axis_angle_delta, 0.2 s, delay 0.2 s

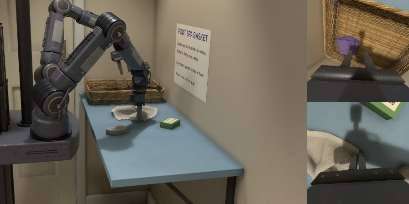R 448 -6 15, 0 0 -100, -24 -97 0, 4. L 466 410 153, 24 10 -97, -95 -21 -25, 37. Base. Camera 50 -1615 538, 27 93 -26, 96 -27 4

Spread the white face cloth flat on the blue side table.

right position: 0.0 0.2 -0.3; rotation: 0.84 0.52 -0.16 0.2; gripper: 0.0
left position: -2.0 -6.4 -0.2; rotation: -0.30 0.41 0.86 26.6; gripper: 3.0
base: 0.0 0.0 0.0
